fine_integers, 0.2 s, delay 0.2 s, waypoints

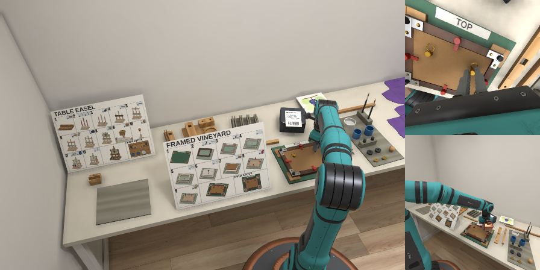R 485 -198 837, 0 0 -100, 59 -81 0, 12. Base. Camera -475 451 2008, 70 -10 -70, -20 -98 -6
48473,-19826,83729,-29863,-9738,-49,1190,0,0,0

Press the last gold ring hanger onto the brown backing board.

48431,-19847,82335,-29883,-9694,-54,4,0,-4,-1
